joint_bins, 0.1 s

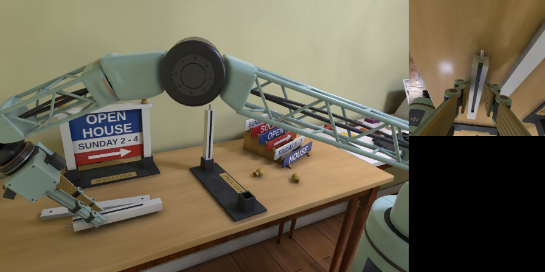R joints 25 67 46 -13 99 158, 805 -442 47, -57 1 -82, -2 -100 0, 27. Torso joints 35. Base. Camera 809 239 566, -41 -82 -40, -90 43 4

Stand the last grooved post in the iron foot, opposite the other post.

129 120 139 130 122 122 0 128 128 128 128
